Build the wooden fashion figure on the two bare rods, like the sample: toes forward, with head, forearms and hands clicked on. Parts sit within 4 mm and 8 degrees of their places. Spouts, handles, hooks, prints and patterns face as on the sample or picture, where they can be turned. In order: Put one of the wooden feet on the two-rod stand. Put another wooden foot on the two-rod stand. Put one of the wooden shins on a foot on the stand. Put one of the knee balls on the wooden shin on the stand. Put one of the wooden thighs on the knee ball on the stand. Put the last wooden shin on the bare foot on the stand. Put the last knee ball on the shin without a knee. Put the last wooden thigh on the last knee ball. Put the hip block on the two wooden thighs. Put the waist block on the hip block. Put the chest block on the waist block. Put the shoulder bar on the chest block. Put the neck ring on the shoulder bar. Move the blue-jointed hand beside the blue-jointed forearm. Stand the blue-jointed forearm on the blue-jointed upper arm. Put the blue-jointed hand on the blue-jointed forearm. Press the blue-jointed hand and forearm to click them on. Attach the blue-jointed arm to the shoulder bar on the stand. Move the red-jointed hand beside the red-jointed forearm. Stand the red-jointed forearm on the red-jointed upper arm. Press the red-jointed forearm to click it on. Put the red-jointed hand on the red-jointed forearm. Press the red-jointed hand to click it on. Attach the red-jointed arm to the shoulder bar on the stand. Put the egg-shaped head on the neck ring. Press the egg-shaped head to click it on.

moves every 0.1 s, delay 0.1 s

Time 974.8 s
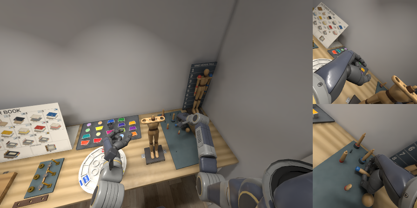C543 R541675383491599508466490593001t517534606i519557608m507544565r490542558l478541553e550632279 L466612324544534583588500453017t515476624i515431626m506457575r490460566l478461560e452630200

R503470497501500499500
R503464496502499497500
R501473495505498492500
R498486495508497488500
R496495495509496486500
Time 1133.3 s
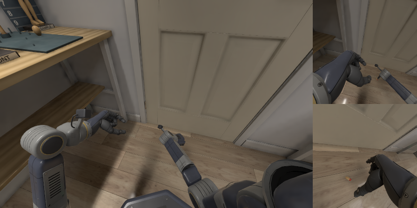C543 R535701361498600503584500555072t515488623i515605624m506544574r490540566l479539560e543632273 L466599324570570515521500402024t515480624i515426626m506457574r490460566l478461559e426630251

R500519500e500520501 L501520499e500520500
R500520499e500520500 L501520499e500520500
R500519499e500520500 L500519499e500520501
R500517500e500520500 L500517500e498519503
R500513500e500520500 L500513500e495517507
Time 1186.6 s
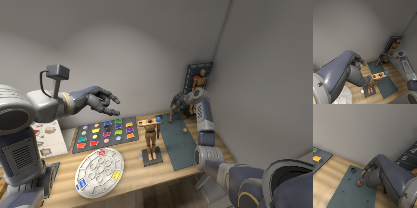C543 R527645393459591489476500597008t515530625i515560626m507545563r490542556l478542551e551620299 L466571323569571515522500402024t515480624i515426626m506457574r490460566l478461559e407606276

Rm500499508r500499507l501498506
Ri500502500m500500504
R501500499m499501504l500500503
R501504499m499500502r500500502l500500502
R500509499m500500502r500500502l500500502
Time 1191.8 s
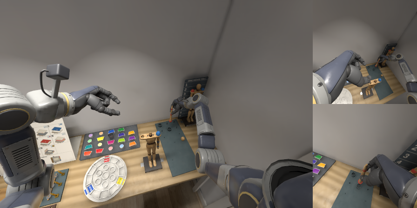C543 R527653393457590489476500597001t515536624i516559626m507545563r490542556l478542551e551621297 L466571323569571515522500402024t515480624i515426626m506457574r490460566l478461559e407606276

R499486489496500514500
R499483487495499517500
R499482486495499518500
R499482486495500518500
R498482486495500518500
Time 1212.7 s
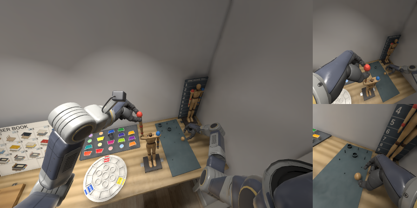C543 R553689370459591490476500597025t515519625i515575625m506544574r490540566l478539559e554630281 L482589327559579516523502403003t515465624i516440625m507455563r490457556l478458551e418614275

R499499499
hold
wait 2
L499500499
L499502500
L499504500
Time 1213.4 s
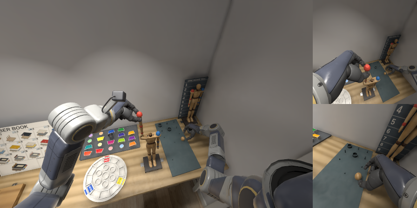C543 R553690370459591490476500597025t515519625i515575625m506544574r490540566l478539559e554631281 L482590328559579516523502403003t515465624i516440625m507455563r490457556l478458551e418615275

L499505499t502489496
L500505498
L500504499
L499503499
L499503499
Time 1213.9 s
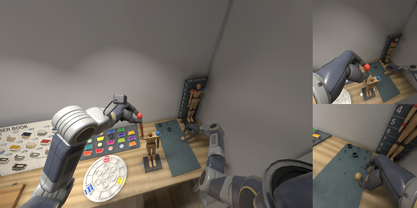C543 R553690370459591490476500597025t515519625i515575625m506544574r490540566l478539559e554631281 L482592328559579516523502403002t516465624i516440626m507455563r490457556l478458551e418617272

L500502498
L500501498
hold
hold
L499507499501501500500
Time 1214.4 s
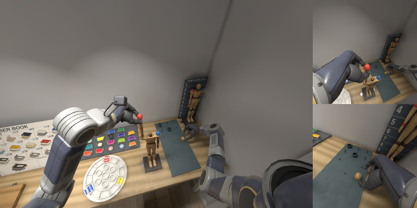C543 R553690370459591490476500597025t515519625i515575625m506544574r490540566l478539559e554631281 L482593328559579516523502403002t516465624i516440626m507455563r490457556l478458551e418618271

L499515498502501500500
L500523498502500500500e503518472
L500528498502500500500e506520467
L499532498e511521463
L500533498
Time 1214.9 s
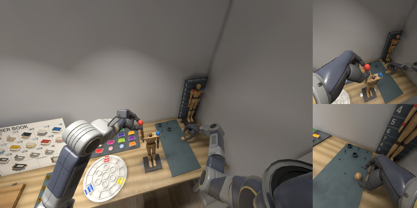C543 R553690370459591490476500597025t515519625i515575625m506544574r490540566l478539559e554630281 L482605328559578518522505403002t516465624i516440626m507455563r490457556l478458551e420625260

L500532499
L499528499
L499521499
L500514499
L500510499t501490497i502511496
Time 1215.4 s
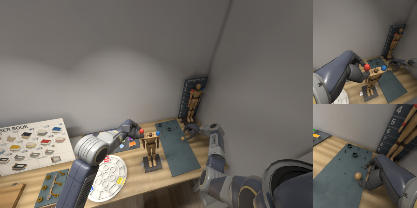C543 R553690371459591490476500597025t515519625i515575625m506544574r490540566l478539559e554631281 L482620328559578518522505403002t516465624i516440626m507455563r490457556l478458551e429634242

L500507498
L499504498
hold
hold
hold
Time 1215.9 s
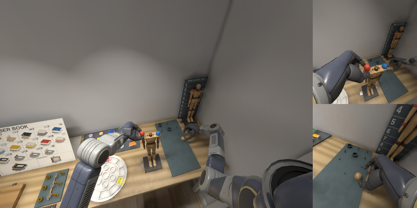C543 R553690371459591490476500597025t515519625i515575625m506544574r490540566l478539559e554631281 L482623328559579518522505403003t516465624i516440625m507455563r490457556l478458551e432635238

Lt501495499i501506499
Lt500501500i500501500
Lt500501500i500499500
Lt500502500i500497500
L500500499t500503500i500496500
Lt500508500i499492500m500500502r500501502l500501501
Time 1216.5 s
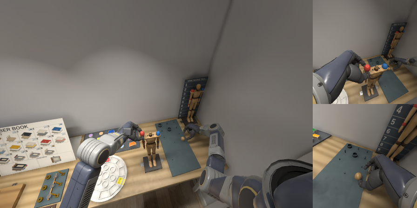C543 R553690371459591490476500597025t515519625i515575625m506544574r490540566l478539559e554631281 L482622328559579518522505403006t516467624i516438626m507455563r490457556l478458551e432635238

Lt500509500i499492500m500503504r500504503l500500503
Lm500502508r500501505l500501504
Lm500501507r500501504
Lm500499506r500499505l501502504
Lm500500502r500501505
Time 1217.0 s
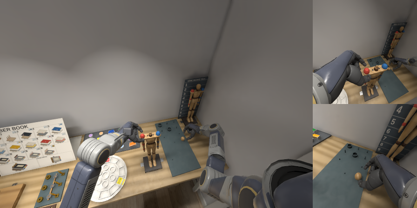C543 R553690370459591490476500597025t515519625i515575625m506544574r490540566l478539559e554631281 L482623328559579518522505403019t515477624i515429626m507457571r490459561l478459555e432635238

Lm499500502l501501503
Lm499499502r500500502
Lm500499502r500500501l500500502
L499501499
L499502499
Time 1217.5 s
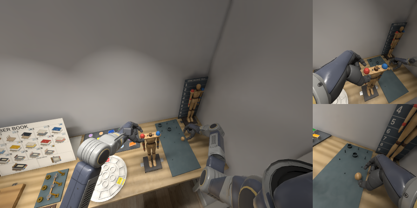C543 R553690371459591490476500597025t515519625i515575625m506544574r490540566l478539559e554631281 L482623328559579518522505403020t515477624i515429626m506456574r490460566l479461559e432635238

hold
hold
L500500498
hold
hold
R501499498500502501500
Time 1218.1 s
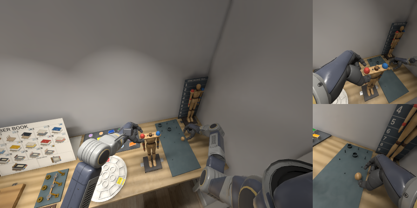C543 R553690371459591490476500597025t515519625i515575625m506544574r490540566l478539559e554631281 L482623328559579518522505403020t515477624i515429626m507456574r490460566l478461560e433635237

R502499498499503503500 L499499498
R503500498499505506500 L493496497
R504500498499508508500 L486492495501499500500
R505500498499509509500 L476486495501498500500
R505499498499508509500 L471483498501497498500
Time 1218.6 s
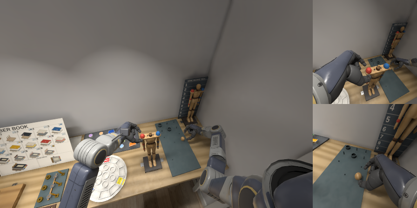C543 R554690370451587492484500599025t515519625i515575625m506544574r490540566l478539559e554631280 L479622327559578518523506403020t515477624i515429626m507456574r490460566l478461560e433635236

R504500498499506506500 L476488512503492495500
R502500498499503504500 L485495526505488493500
R501500499500501502500 L491498532505486492500e495498506
L493498533506485492500e494498508
L493498532506485492500
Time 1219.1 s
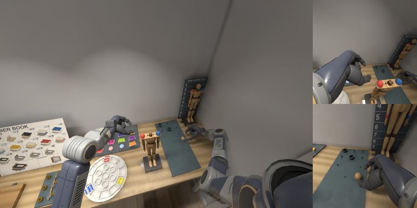C543 R556690370441581496493500600025t515519625i515575625m506544574r490540566l478539559e555631281 L469617337562571533539508408020t515477624i515429626m507456574r490460566l478461560e431634238

L493499531506486492500
L494500529506486492500
L495501526506486491500
L497504521506485491500
L501508514505485492500
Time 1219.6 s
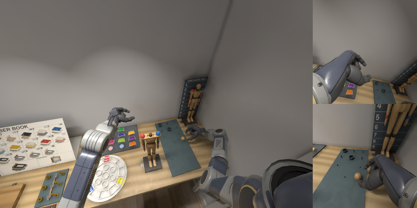C543 R556690370441581496493500600025t515519625i515575625m506544574r490540566l478539559e555631280 L465616355560557556563509423020t515477624i515429626m507456574r490460566l478461560e430634243

L505512505505486492500
L507514496505487493500
L508514490504490494500
L507513487503493496500
L505514482503493496500
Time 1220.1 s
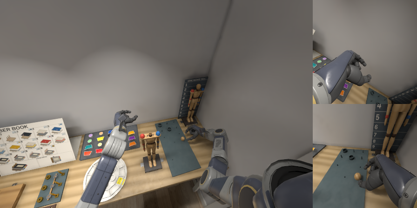C543 R556690370441581496493500600025t515519625i515575625m506544574r490540566l478539559e554631280 L468622358551544574581505441020t515477624i515429626m507456574r490460566l478461560e437636238

L504515476503493496500
L500515466503493496500
L494514456503494496500
L487511451502495497500
L483508452501496498500
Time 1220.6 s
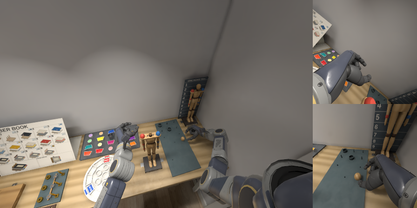C543 R556690370441581496493500600025t515519625i515575625m506544574r490540566l478539559e554631280 L468630343544536582588502452020t515477624i515429626m507456574r490460566l478461560e449635215

L480505456501498499500
L480503461501499499500
L484502471
L490501482
L495500491
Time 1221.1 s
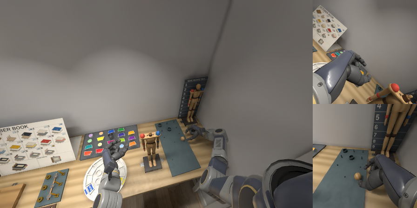C543 R556690370441581496493500600025t515519625i515575625m506544574r490540566l478539559e554631281 L459633321542534584589500455020t515477624i515429626m507456574r490460566l478461560e462622189

hold
hold
hold
hold
R496504499500501500500
R492509499
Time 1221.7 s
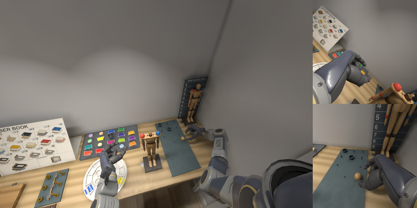C543 R556690370441581496493500600025t515519625i515575625m506544574r490540566l478539559e554631281 L458633319542534584589500455020t515477624i515429626m507456574r490460566l478461560e462620187

R489514499
R487516499
R489514499
R493509499
hold
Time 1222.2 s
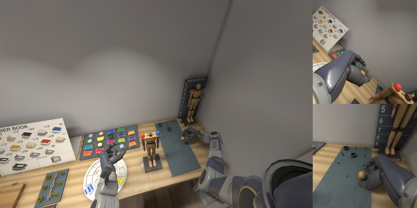C543 R550697370441581496494500600025t515519625i515575625m506544574r490540566l478539559e553631281 L458633319542534584589500455020t515477624i515429626m507456574r490460566l478461560e462620187

R499500499
hold
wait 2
Rt500505500i500496500
Rt500506500i500495500
Ri500495500
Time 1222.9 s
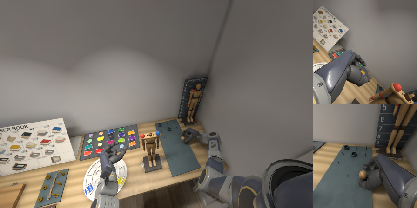C543 R550698370441581496494500600022t515521625i515573625m506543574r490540566l478539559e553631281 L458633319542534584589500455020t515477624i515429626m507456574r490460566l478461560e462620187

Rt500505500i500495500
Rt500505500i500495500
Rt500505500i500495500
Rt500499500i500494500
Rt500504499i500496499
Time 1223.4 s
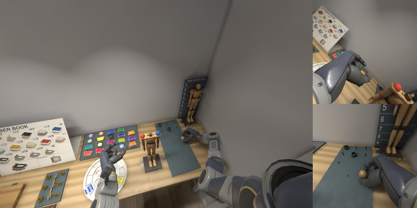C543 R550698370441581496494500600014t515527625i515567626m506544574r490540566l478539559e553631281 L458633319542534584589500455020t515477624i515429626m507456574r490460566l478461560e462620187

Rt501511497i502490497m500500498r500500498l501500498
Rt502518495i502487496m500500497r500500497
R499498499t501518495i502486496l501500497
R499491499i502485495m500500497r500500497
R499483499m500500497r500500497l501500497
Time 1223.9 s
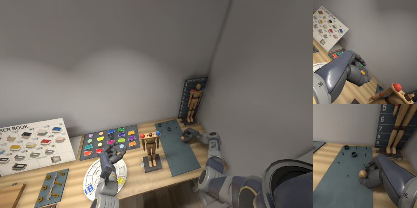C543 R549698370441581496494500600012t515528624i515566625m506544571r490540563l479539557e553631281 L458633319542534584589500455020t515477624i515429626m507456574r490460566l478461560e462620187

R500472499m500500497
R498463498t502517495m500500497r500500497l500500498
R493457494m500500497r500500497l500500498
R487456490
R482457486m500500497r499501498l500501498
